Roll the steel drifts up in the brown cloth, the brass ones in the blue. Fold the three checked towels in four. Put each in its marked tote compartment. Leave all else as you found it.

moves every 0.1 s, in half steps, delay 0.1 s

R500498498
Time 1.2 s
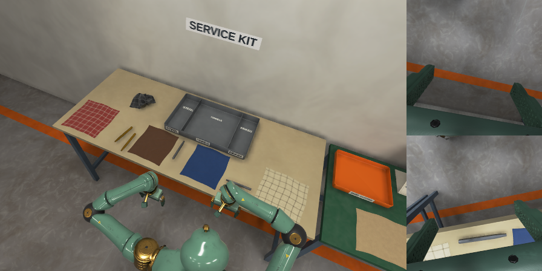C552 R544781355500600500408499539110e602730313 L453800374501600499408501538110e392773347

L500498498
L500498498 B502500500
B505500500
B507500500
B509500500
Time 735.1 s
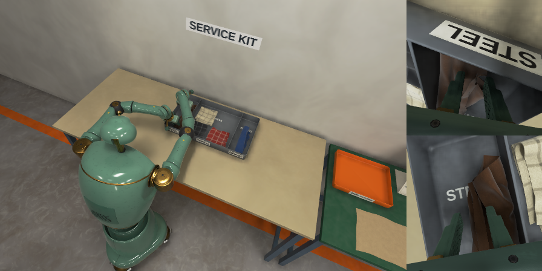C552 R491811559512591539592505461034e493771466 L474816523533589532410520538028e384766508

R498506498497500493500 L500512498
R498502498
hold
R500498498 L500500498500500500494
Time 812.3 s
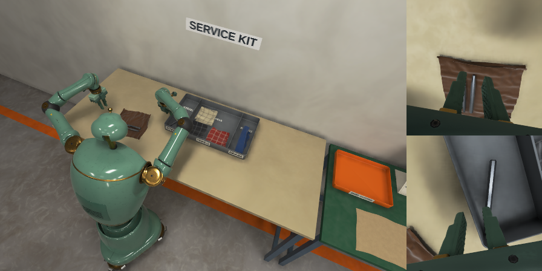C552 R463798532513597520585500447025e491743458 L354787529513599494542500591023e290761497

R538500502500532498500
R534504501500530498500
R520516499500520500500
R509530497e504508503
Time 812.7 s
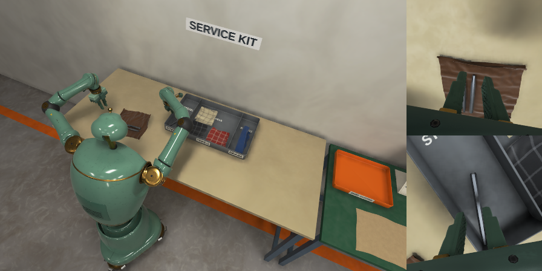C552 R471799533518597516569500428025e491742458 L354787529513599494542500591023e290761497

R502536498e503510505
R498536498
R498538498
R500534498
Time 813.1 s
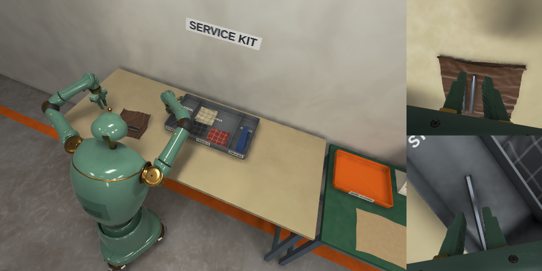C552 R472806532518597516567500426025e492745459 L354787529513599494542500591023e290761497

R500520498
hold
hold
hold
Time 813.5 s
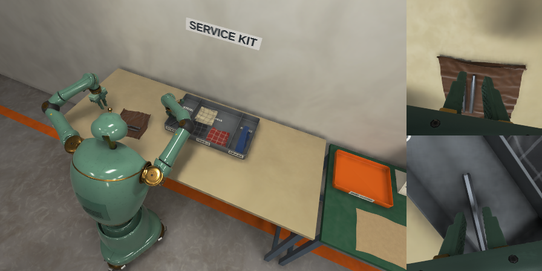C552 R472811532518597516567500426025e493747459 L354787529513599494542500591023e290761497

R498514500
R498530498502498500497
R500536498
R500532498500498500500
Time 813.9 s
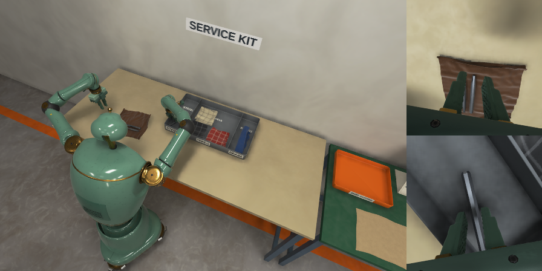C552 R472815532518597516568500426022e493749460 L354787529513599494542500591023e290761497

R500518498
hold
hold
R500498498500500500495
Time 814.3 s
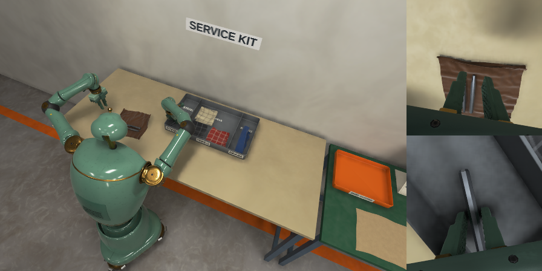C552 R472819532518597516568500427022e494751460 L354787529513599494542500591023e290761497

hold
hold
hold
R498498500500500500494
hold
